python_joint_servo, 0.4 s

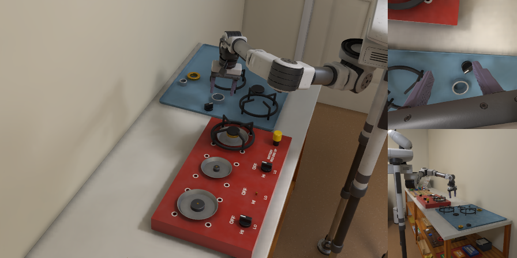R joints -61 108 94 116 81 77 -162, 700 30 139, 9 4 -100, 95 31 9, 68. Torso joints 635. Base. Camera 280 1518 1164, 26 -74 -62, -93 -36 4
arm.servo_j([-1.062, 1.880, 1.646, 2.017, 1.413, 1.350, -2.825])
arm.gripper.move(0.068)
torso.move(0.635)
base.move(0.000, 0.000, 0.000)

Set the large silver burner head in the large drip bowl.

arm.servo_j([-0.785, 1.811, 1.722, 1.841, 1.407, 1.355, -2.813])
